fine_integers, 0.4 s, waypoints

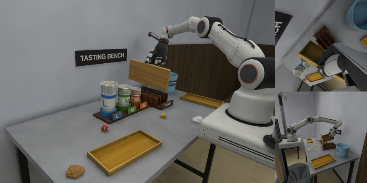R 694 -131 1068, -17 95 -25, 11 -23 -97, 1, tips 21 57 176, 33 78 178, 8 80 177, -14 61 79, -31 60 72. Base. Camera -41 828 1271, 61 -73 -31, -75 -65 7
69421,-13107,106831,-18100,-2225,836,85,2099,5710,17608,3251,7848,17786,819,8002,17659,-1420,6074,7917,-3126,5965,7170,0,0,0

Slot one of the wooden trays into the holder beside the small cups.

69394,-14429,105099,-17279,-798,-183,0,2599,8916,16227,2987,6024,17020,748,6483,16900,-1439,6107,7876,-3073,5962,7173,11,16,0
